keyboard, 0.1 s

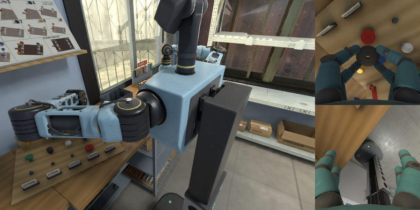R 51 404 923, 0 100 0, 99 0 14, 112, tips 19 -66 131, 19 66 131, -19 66 131, -19 -66 131. L -382 561 636, 0 100 0, -100 0 -7, 28, tips 19 23 131, 19 -21 131, -19 -20 131, -19 21 130. Base. Camera 676, 0 52 86, 100 0 0

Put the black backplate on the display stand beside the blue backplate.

R> w1 L> d1 w1 x15 B 4 -13 -1.3
